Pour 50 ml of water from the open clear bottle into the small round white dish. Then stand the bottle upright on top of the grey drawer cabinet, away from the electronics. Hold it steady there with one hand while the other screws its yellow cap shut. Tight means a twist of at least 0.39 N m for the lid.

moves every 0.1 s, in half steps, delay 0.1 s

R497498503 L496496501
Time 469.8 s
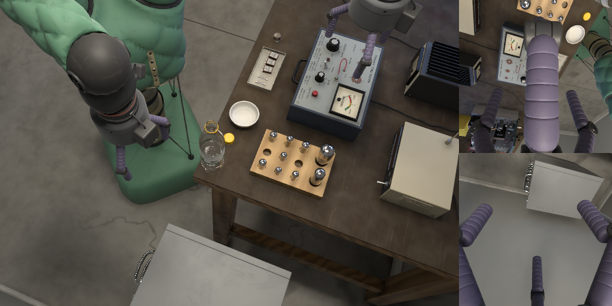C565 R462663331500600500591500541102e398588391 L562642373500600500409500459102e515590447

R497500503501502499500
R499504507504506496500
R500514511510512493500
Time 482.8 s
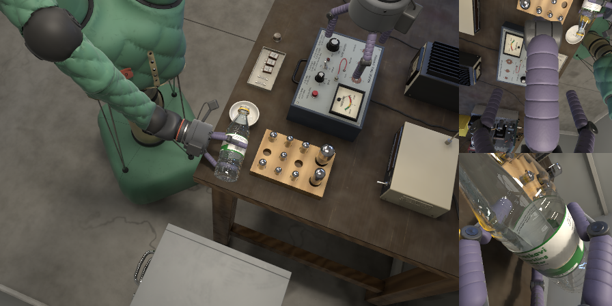C565 R514735364594517472516402493081e421644381 L562642373500600500409500459102e515590447

R499496501499500501500
hold
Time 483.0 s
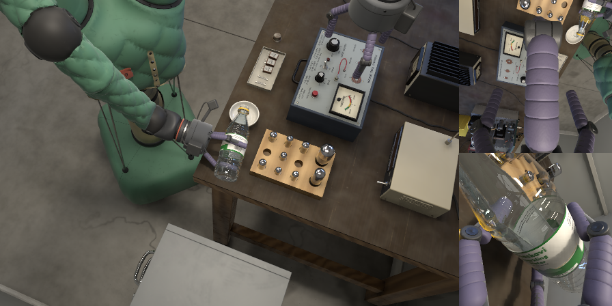C565 R514735364594517472516402493081e421644381 L562642373500600500409500459102e515590447

R499494501
R497494500499500499500
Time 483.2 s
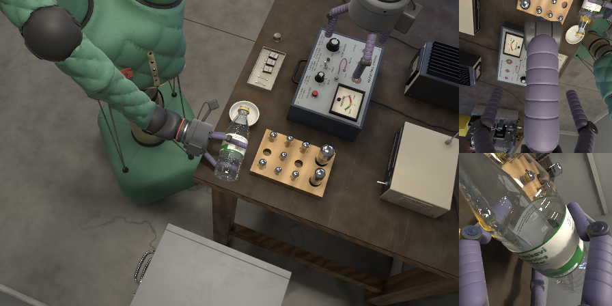C565 R514735364594518472517402494081e421644381 L562642373500600500409500459102e515590447

hold
hold
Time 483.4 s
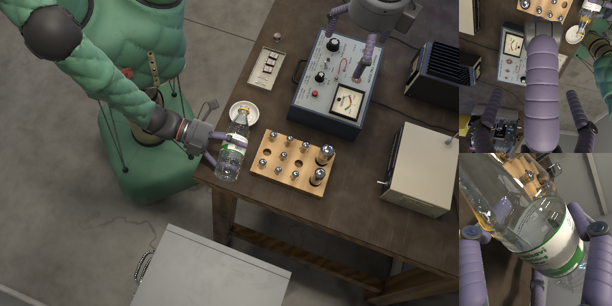C565 R514734364594518471516402494081e421643381 L562642373500600500409500459102e515590447

hold
hold
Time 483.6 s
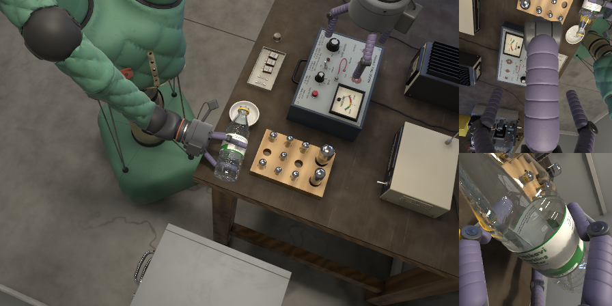C565 R514734364594517471516401494081e421644381 L562642373500600500409500459102e515590447

R499494501499500501500
hold
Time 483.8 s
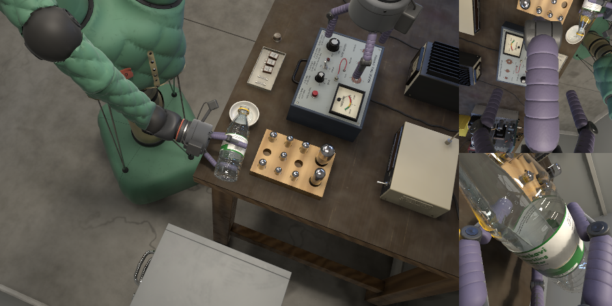C565 R514735364594517471516401494081e421644381 L562642373500600500409500459102e515590447

hold
hold
